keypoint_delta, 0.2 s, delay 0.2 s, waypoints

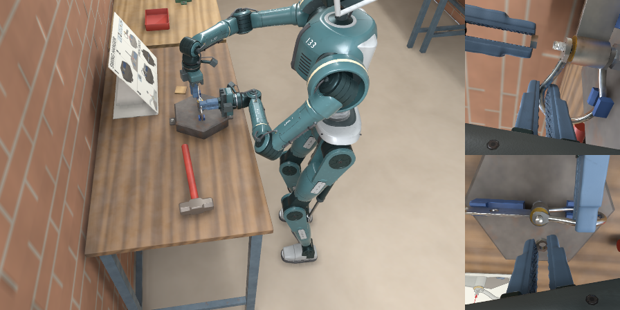R -153 988 1215, 0 100 0, 41 0 -91, 12. L -120 1018 1173, -98 0 -20, 1 100 -5, 9. Base. Camera 1138, 0 75 67, 100 0 0

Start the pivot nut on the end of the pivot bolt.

R504502501506499489496499511 L500500501500491499500508498 B500500500
